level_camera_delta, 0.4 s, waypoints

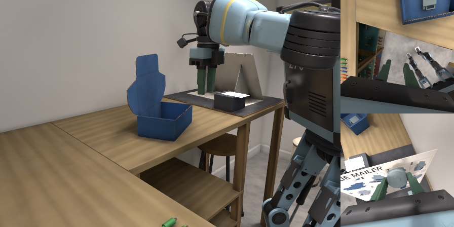R 309 36 1486, -49 86 -15, -57 -18 80, 52. L 106 152 734, -1 100 -1, 69 2 73, 34. Base. Camera 359, 0 30 96, 100 0 0

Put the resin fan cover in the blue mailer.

R458465356476479482484 L500500500
